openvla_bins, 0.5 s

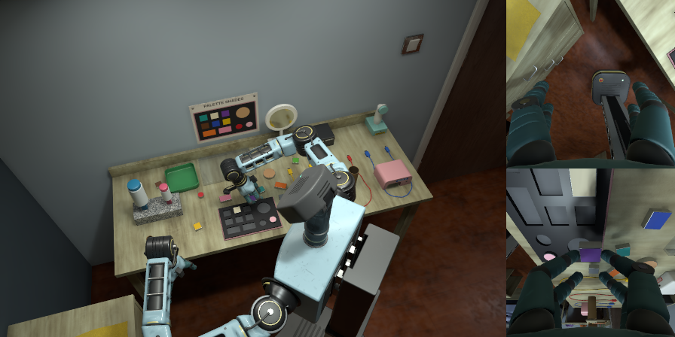R 11 114 1661, 44 49 75, -23 -74 63, 28, tips 19 -22 131, 19 22 132, -19 20 131, -19 -20 131. L -243 359 1263, 6 63 77, 52 -68 52, 112, tips 19 66 131, 19 -66 131, -19 -66 131, -19 66 131. Base. Camera 1440, -5 -63 -78

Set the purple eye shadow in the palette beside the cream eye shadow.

122 141 137 128 128 128 54 128 128 128 128 128 128 128 128 128 128 128 128 128 128 128 128 128 128 255 128 128 128 128 128 128 128 128 128 128 128 128 128 128 128
